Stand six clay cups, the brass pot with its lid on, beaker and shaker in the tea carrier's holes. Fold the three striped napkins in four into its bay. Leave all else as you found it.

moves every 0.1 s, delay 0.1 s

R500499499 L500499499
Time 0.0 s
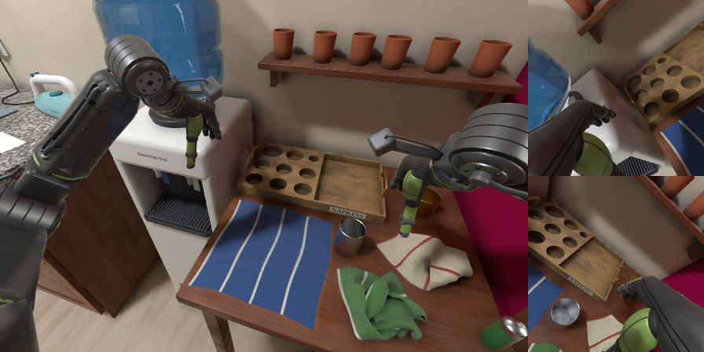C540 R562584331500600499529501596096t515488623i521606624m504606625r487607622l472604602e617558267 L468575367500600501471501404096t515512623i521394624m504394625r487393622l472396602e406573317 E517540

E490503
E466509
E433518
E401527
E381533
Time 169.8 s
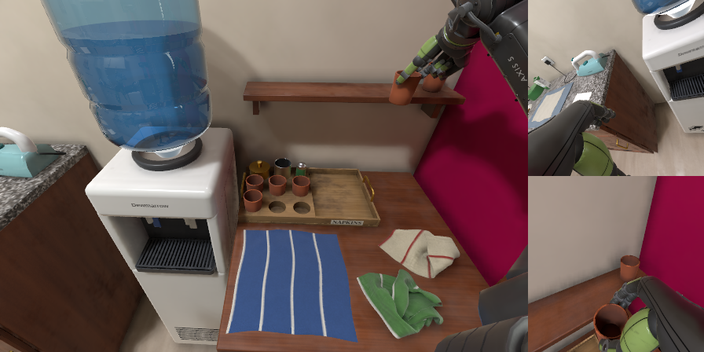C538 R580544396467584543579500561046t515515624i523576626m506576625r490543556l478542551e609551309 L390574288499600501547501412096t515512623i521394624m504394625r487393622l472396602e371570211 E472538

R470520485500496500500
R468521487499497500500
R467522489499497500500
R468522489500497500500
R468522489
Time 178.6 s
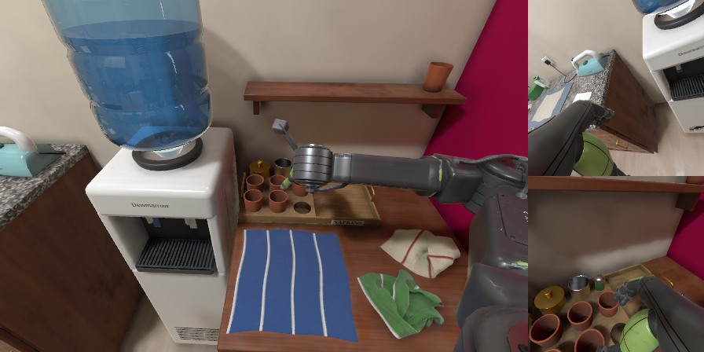C538 R524600379464584539573500568069t515505624i523589625m507589625r490540566l479539560e596562322 L390574288500600501547501412096t515512623i521394624m504394625r487393622l472396602e371570211 E472538

R529471497t500499500m500501500
R531472500501499501500
R532474503501500501500
R532475505501502501500
R532475507501503501500
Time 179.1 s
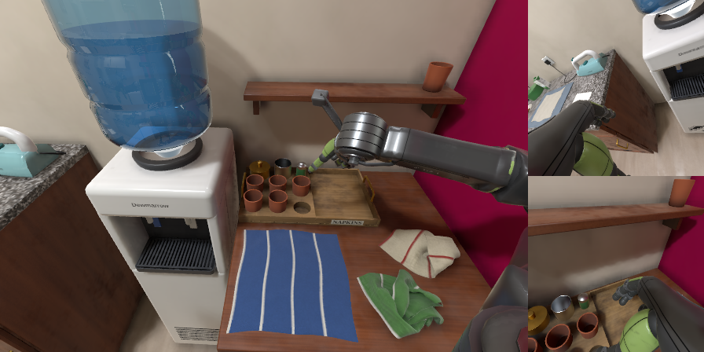C538 R540586380462584540573500569071t515504624i523590625m507590625r490540566l479539560e608557311 L390574288500600501547501412096t515512623i521394624m504394625r487393622l472396602e371570211 E472538

R533475507501503501500
R533476507502503501500
R533476508502503501500
R533476508501503501500
R533476507501503501500
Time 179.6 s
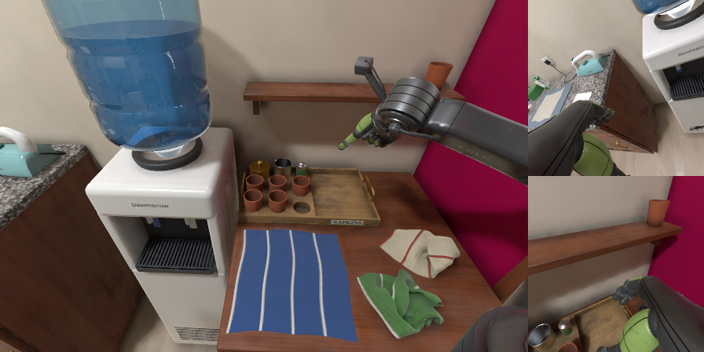C538 R558573385463582543576500565071t515504624i523590625m507590625r490540566l479539560e614555301 L390574288500600501547501412096t515512623i521394624m504394625r487393622l472396602e371570211 E472538

R533476507502503501500t500499500i500501500m500501500
R532476507502503501500
R532475508502503501500
R532476508501503501500
R532476508501503501500
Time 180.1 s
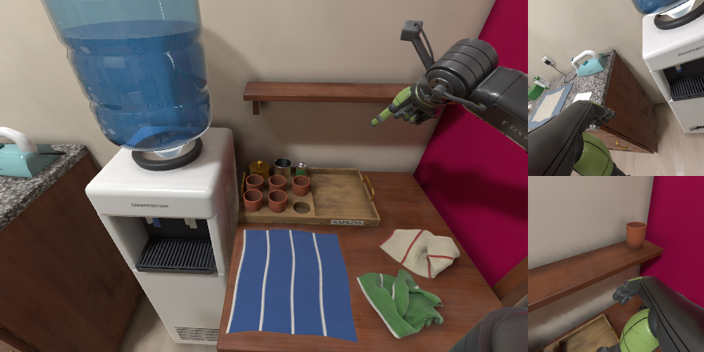C538 R577560390464580548580500560072t515503624i524590625m507591625r490540566l479539560e617554297 L390574288499600501547501412096t515512623i521394624m504394625r487393622l472396602e371570211 E472538

R532476508502503501500
R532477508501504501500
R532478510500505500500
R531478513499506499500
R531479515499507499500
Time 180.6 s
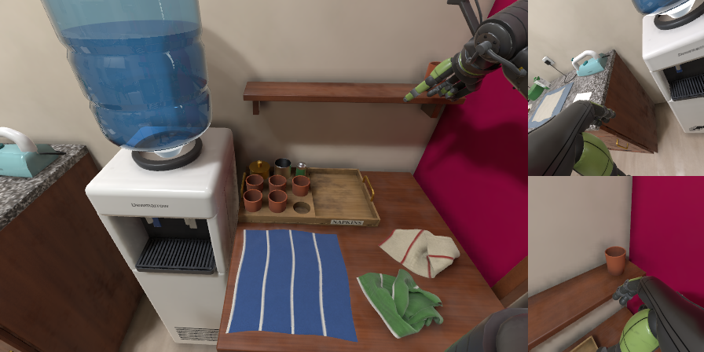C538 R593549396467580550584501554072t515503624i524590625m507591625r490540566l479539560e615553300 L390574288499600501547501412096t515512623i521394624m504394625r487393622l472396602e371570211 E472538

R531480516498507498500
R530481516498508498500
R530481517497508498500e481490523
R530481517497508498500
R526482517498508498500
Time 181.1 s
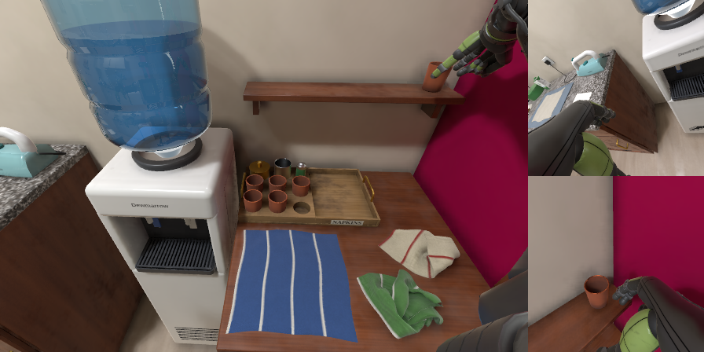C538 R611540405476583550591501542072t515503624i523590625m507591625r490540566l479539560e606550312 L390575288499600501547501412096t515512623i521394624m504394625r487393622l472396602e371570211 E472538

R520487519499506498500
R513491521500504498500
R505497523500503499500
R500500523t500501500i500499500m500499500
R497501521
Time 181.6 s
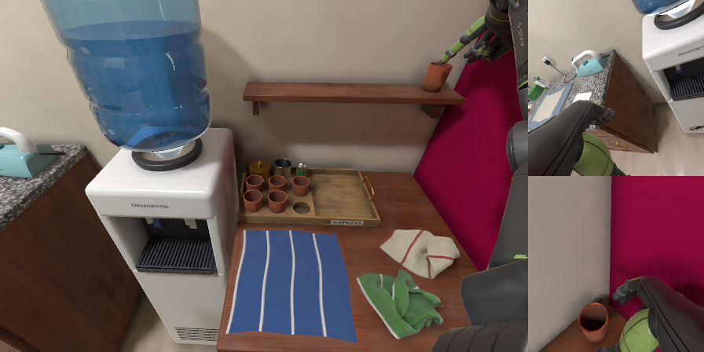C538 R617537417480585549593501537072t515503624i524590625m507590625r490540566l479539560e594541323 L390575288499600501547501412096t515512623i521394624m504394625r487393622l472396602e371570210 E472538

R497501515
R497500510
R499499505
hold
hold
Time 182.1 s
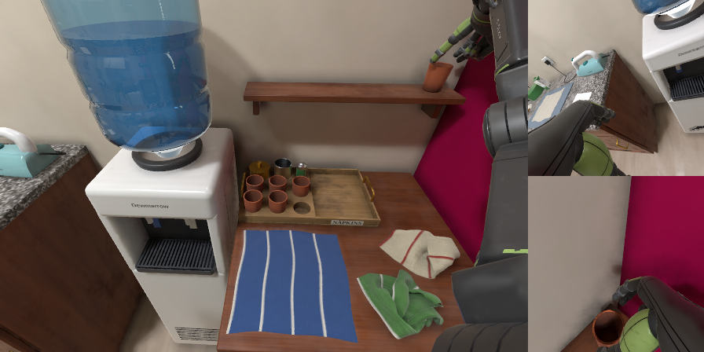C538 R616538423480585550593500536071t515504624i523590625m507590625r490540566l479539560e588538326 L390575288499600501547501412096t515512623i521394624m504394625r487393622l472396602e371570210 E472538

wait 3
R499498498
hold
R499498498
hold
hold
R499500499
R499502500t500501500i500498500
R499505500i500499500m500499500
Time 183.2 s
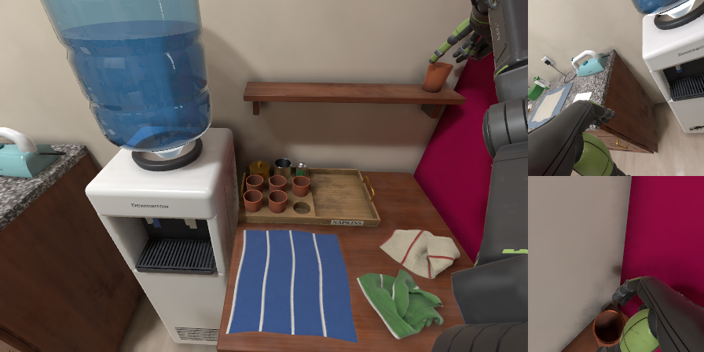C538 R616539423480585550593500536070t515504624i523589625m507590625r490540566l479539560e589539326 L390575288499600501547501412096t515512623i521394624m504394625r487393622l472396602e371570210 E472538

R499508500i500499500
R500509500t500506500i500496500m500497499r500500499l500500499
R500509500t500501500i500499500m499500500r500500501l501500500
R499506499t500506500i500497500m500497500r500500499l500500499
R499503498t500499500i500501500m500499500r500500501l500500501
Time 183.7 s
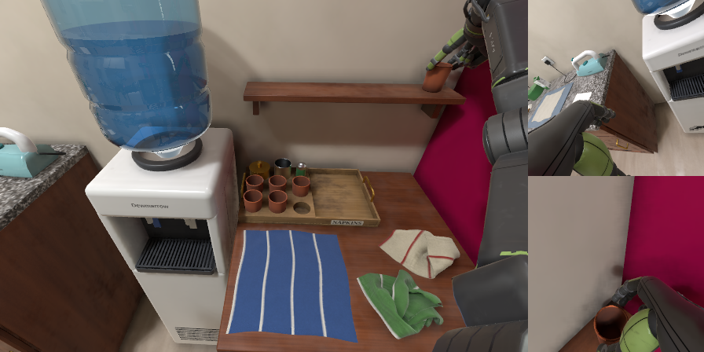C538 R616544424480585550593500536064t515508624i523586625m506588625r490540566l479539559e591543325 L390575288499600501547501412096t515512623i521394624m504394625r487393622l472396602e371570210 E472538

R499501498m500499500
hold
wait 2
Rt500505500i500494500m500495500
hold
Ri500494500m500495500
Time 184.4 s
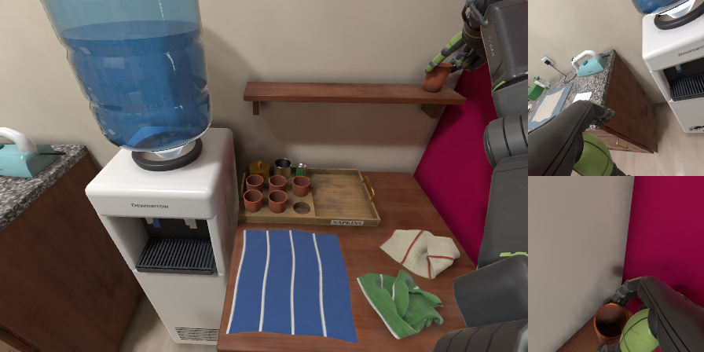C538 R616545424480584550593500536060t515509624i523584625m506584625r490540566l479539560e591543325 L390575288499600501547501412096t515512623i521394624m504394625r487393622l472396602e371570210 E472538

Rt500504500i500495500m500495500
Rt500504500i500495500m500495500
Rt500504500i500495500m500495500
Rt500499500i500501500m500495500
Ri500501500m500495500
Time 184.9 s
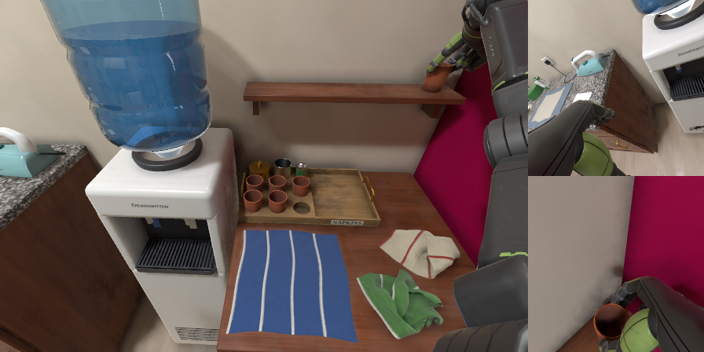C538 R616545424480584550593500536049t515513625i524578625m506577625r490540566l479539560e591543325 L390575288499600501547501412096t515512623i521394624m504394625r487393622l472396602e371570210 E472538

Rt500503500i500499500m500499500l500500499
Rt501512499i500495500m500498499r500500498l500500498
Rt501519497i499492499m500495498r500500497l501500497
Rt501518497i499491499m500492498r500500497
Rt501518497i499489498m500490497r500500497l501501497
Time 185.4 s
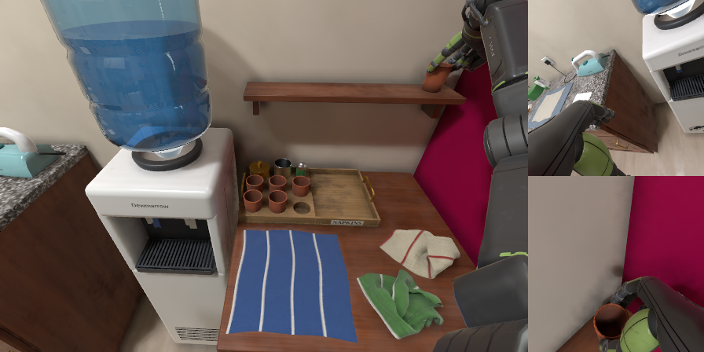C538 R616545424480585550593500536047t515515624i523578625m506576625r490540564l479539558e591543325 L390575288499600501547501412096t515512623i521394624m504394625r487393622l472396602e371570210 E472538

Rr500500497
Rm500490498r500500497l500500498
Ri499490499r500500497l500500498
hold
R500497498r500501497l500501498
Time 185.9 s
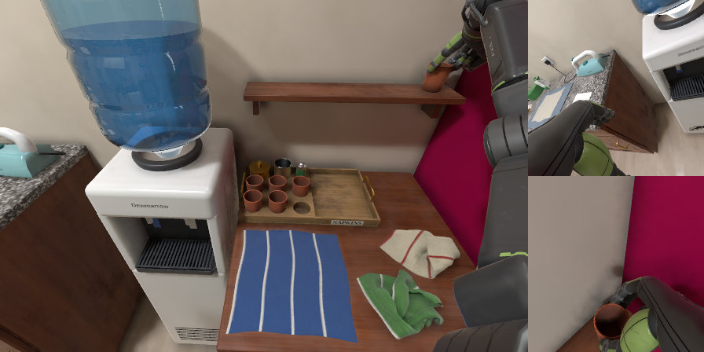C538 R616545424480585550593500536046t515515624i524577625m506575625r490540560l479540554e591543325 L390575288499600501547501412096t515512623i521394624m504394625r487393622l472396602e371570210 E472538

R500495498
R499493495
R497491491500499500500r500501498l500501498
R496491485500498500500
R494491479500496500500
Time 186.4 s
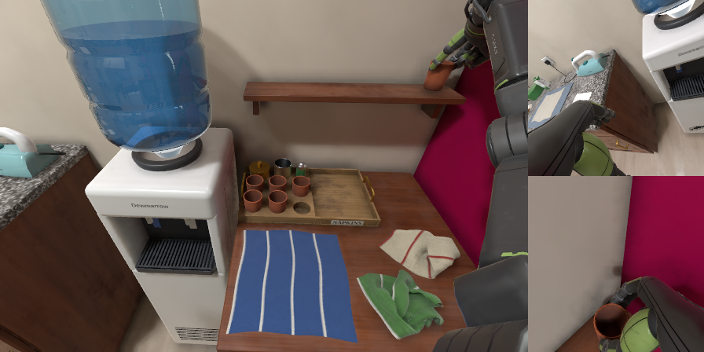C538 R615542422480585550593500537046t515515624i524577625m506575625r490541557l478542552e594544323 L390575288499600501547501412096t515512623i521394624m504394625r487393622l472396602e371570210 E472538

R492494473500494500500r499502499
R490497468500493500500
R489499465500492500500
R488500465500492500500
R486501467499492500500
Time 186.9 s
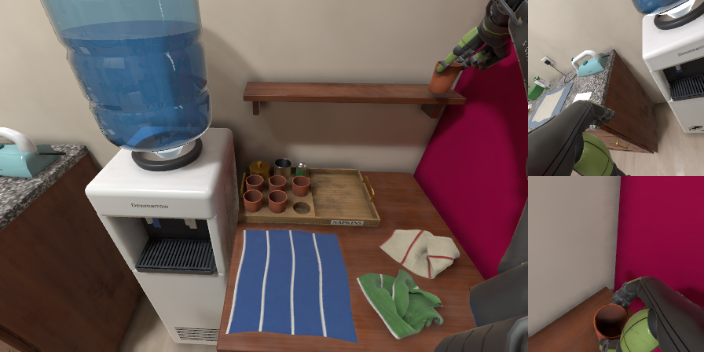C538 R610541406475585547588500547046t515515624i524577625m506575625r490543556l478542551e607551311 L390575288499600501547501412096t515512623i521394624m504394625r487393622l472396602e371570210 E472538

R484503470499493500500
R480507475500494500500
R476512480500495500500
R472517484500496501500
R469519487500497501500
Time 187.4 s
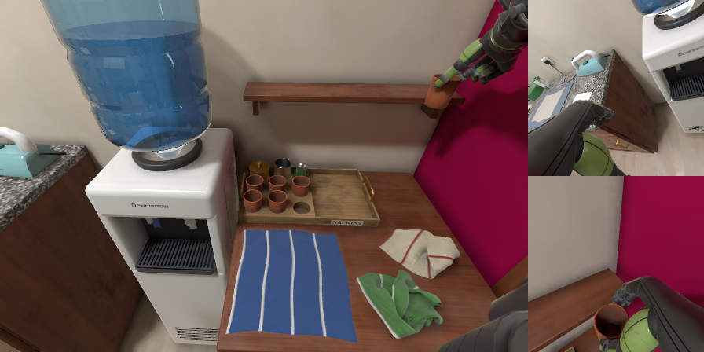C538 R600546393471585544583499556046t515515624i524577625m506575625r490543556l478542551e615553300 L390575288499600501547501412096t515512623i521394624m504394625r487393622l472396602e371570211 E472538

R468520489499497500500
R468520490499497500500
R468520490
R468521489500498500500e502503497
R468521489500497500500e502503499
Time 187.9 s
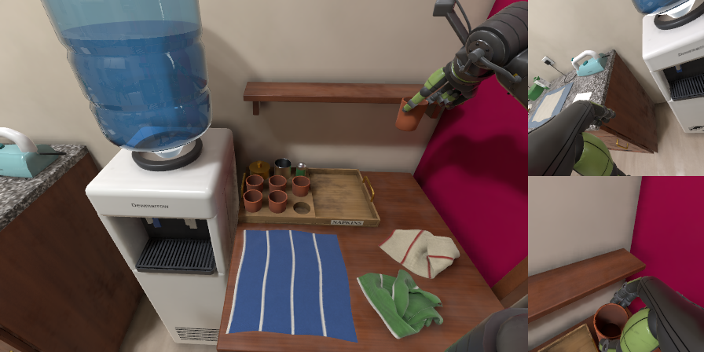C538 R583558388469585542580500560046t515515624i524577625m506575625r490543556l478542551e617554296 L390575288499600501547501412096t515512623i521394624m504394625r487393622l472396602e371570211 E472538

R468520489500497500500e501502501
R468519489500497500500e499501503
R468521490
R468521490500498500500
R468521489500497500500
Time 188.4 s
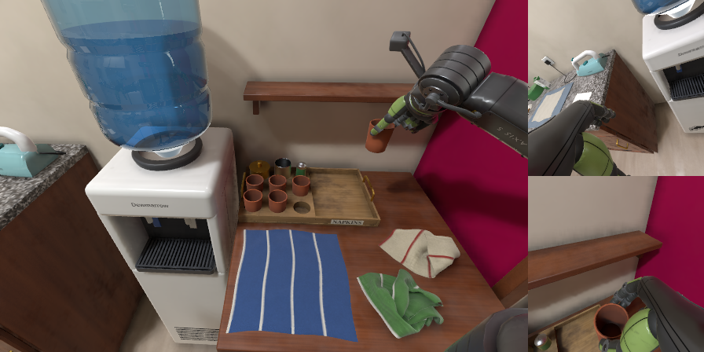C538 R566570382467585541577499563046t515515624i524577625m506575625r490543556l478542551e616554298 L390574288499600501547501412096t515512623i521394624m504394625r487393622l472396602e371570211 E472538

R469521490
R469522491499498500500
R469523494499498500500
R470523497
R471525499500499500500
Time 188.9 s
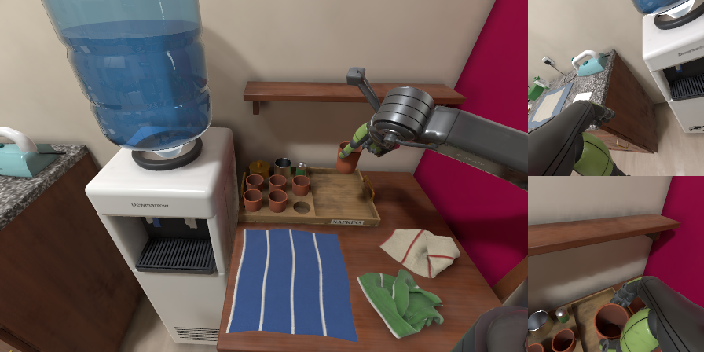C538 R549582378465585539575500566046t515515624i524577625m506575625r490543556l478542551e611556306 L390574288499600501547501412096t515512623i521394624m504394625r487393622l472396602e371570211 E472538

R472526502
R473526503
R473526503e482506521
R476526503
R480524502
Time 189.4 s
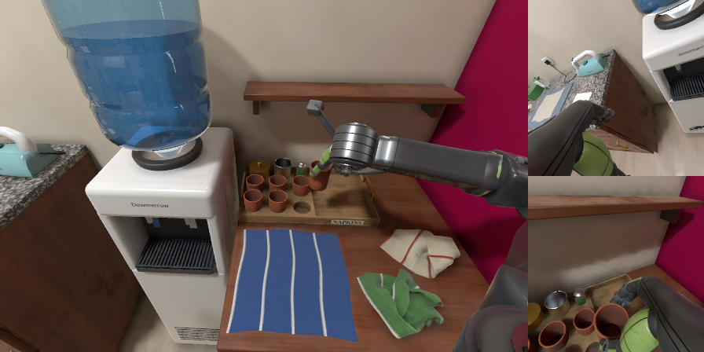C538 R534597379465585539574500567046t515515624i524577625m506575625r490543556l478542551e602560317 L390574288499600501547501412096t515512623i521394624m504394625r487393622l472396602e371570211 E472538

R487524501
R493522500
R497520499
R499517499
R500513499
